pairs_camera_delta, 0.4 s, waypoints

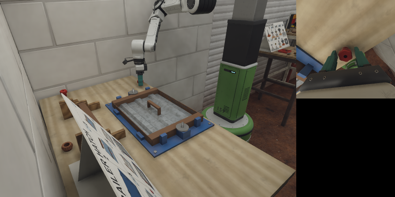R -49 -106 1184, 4 88 48, -8 -47 88, 54. Base. Camera 493, -4 -88 -48

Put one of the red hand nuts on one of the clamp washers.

position x=+0 y=+0 z=+0 grip=-42 | base forward=+0 left=+0 turn_left=+0.0
